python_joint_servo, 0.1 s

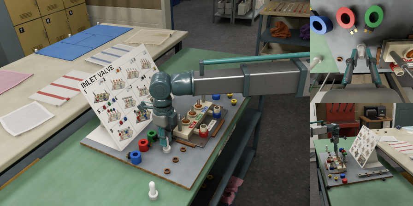R joints -26 88 129 129 0 -88 27, 691 319 69, 0 0 -100, -1 -100 0, 21. Torso joints 632. Camera 288 939 709, 48 -69 -54, -85 -52 -9
arm.servo_j([-0.462, 1.536, 0.129, 0.129, -0.002, -1.537, 0.474])
arm.gripper.move(0.021)
torso.move(0.632)

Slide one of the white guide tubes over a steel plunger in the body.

arm.servo_j([-0.462, 1.534, 0.129, 0.129, -0.002, -1.535, 0.474])
arm.gripper.move(0.011)
